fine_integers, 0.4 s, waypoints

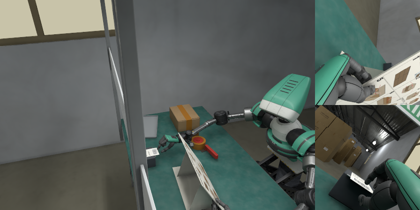R 860 -189 80, 78 12 -61, 60 9 79, 14, tips 15 26 124, 15 67 126, 7 43 74, -10 40 66, -22 39 60. L 719 327 129, 8 -99 9, -88 -3 47, 0, tips 15 -37 125, 20 -50 125, 4 -50 125, -12 -49 122, -28 -49 109. Base. Camera 1107 994 1021, -18 -88 -45, -97 22 -5
85975,-18912,7976,15660,18195,8993,1367,1515,2644,12426,1499,6690,12570,661,4333,7431,-1016,4020,6610,-2170,3875,5972,71888,32668,12945,13582,-7431,9354,0,1513,-3662,12459,2030,-5005,12505,446,-5014,12482,-1240,-4917,12150,-2754,-4922,10948,0,0,0

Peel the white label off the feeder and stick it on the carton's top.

88321,-18642,7596,15654,18157,8987,1361,1533,2671,12441,1484,6725,12574,605,4326,7430,-974,4024,6596,-2133,3878,5953,71934,32672,12788,13603,-7409,9329,0,1439,-5181,11894,2025,-4302,12167,440,-4818,12298,-1190,-4651,12026,-2716,-4852,10923,-1,6,-3
